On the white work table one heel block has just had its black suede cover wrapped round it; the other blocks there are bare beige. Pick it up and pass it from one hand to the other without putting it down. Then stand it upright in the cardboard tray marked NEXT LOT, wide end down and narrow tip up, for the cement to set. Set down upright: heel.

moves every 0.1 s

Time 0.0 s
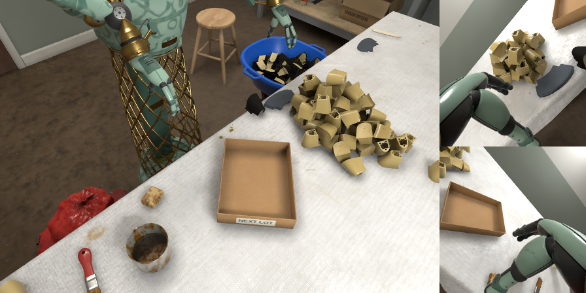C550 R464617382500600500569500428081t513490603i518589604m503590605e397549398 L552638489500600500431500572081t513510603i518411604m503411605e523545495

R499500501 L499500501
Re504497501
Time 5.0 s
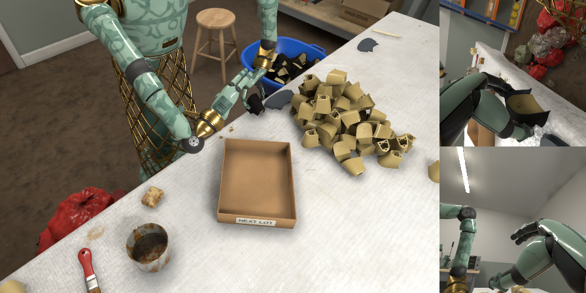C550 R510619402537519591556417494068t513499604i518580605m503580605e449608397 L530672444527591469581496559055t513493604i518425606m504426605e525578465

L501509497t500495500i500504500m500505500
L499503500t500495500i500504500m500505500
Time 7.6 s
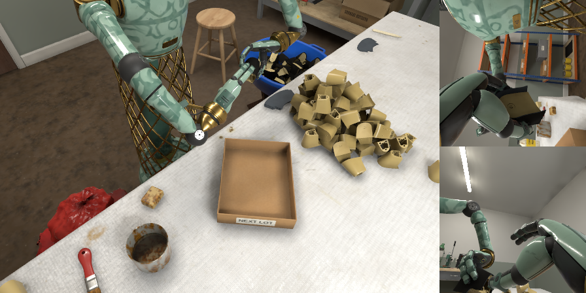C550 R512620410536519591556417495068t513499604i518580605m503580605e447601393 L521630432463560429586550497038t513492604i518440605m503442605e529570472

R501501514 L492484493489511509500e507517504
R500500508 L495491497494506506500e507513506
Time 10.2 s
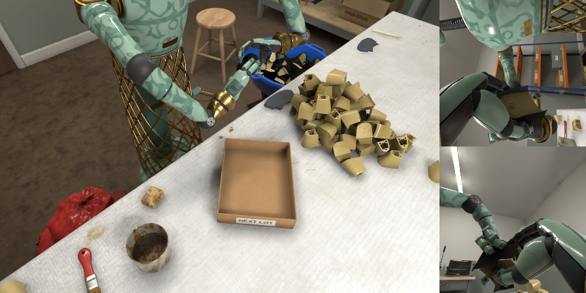C550 R519624427542512590554417485040t513508604i517561605m504561605e451605397 L518626430451548428581556483038t513492604i518440605m503442605e531574473

Ri500495500m500495500
Ri500494500m500494500
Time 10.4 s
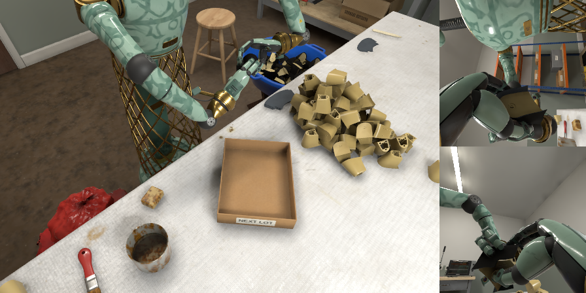C550 R519624427542512590554417485040t513507604i517560606m504560606e451604397 L518626430451548428581556483038t513492604i518440605m503443605e531574473

Ri500494500m500494500
Ri500493499m500493499
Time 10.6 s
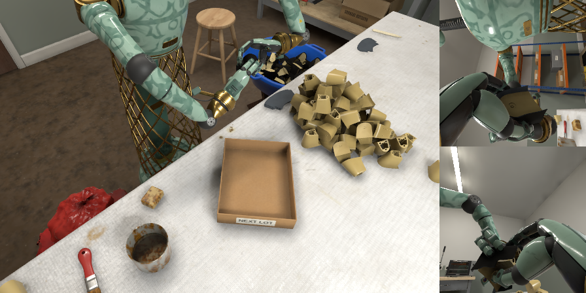C550 R519624427542512590554417485039t513506604i517558606m504558606e451604397 L518626430451548428581556483037t513491604i518440605m504443605e531574473

Ri500492499m500497499
Rt500503500i500496499m500497499
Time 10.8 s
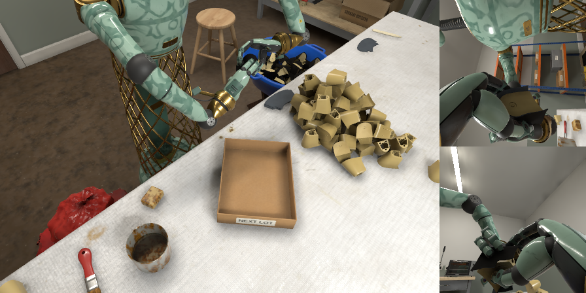C550 R519624427542511590554417485039t513506604i518557606m504557606e451604397 L518626430451548428581556483037t513491604i518440605m504443605e531574473

Rt500508500i500494498m500496498
Rt500509500i500493498
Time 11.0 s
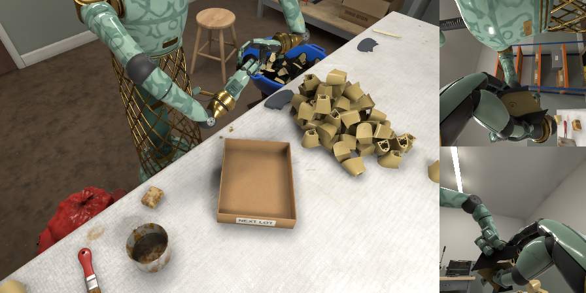C550 R519624427542512590554417485039t513506604i518557606m503557606e451604397 L518626430451548428581556483037t513491604i518440605m504443605e531574473

Lt499494500i499503500m500499500
Lt499501500i499493501m500490501
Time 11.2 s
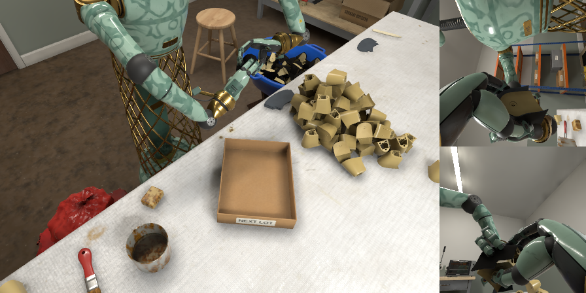C550 R519624427542512590554417485038t513506604i518557606m503557606e451605397 L518626430451548428581556483037t514490605i518440605m503441605e531574473

Lt499509500i500483500m500481500
Lt499511500i500481500m500480500
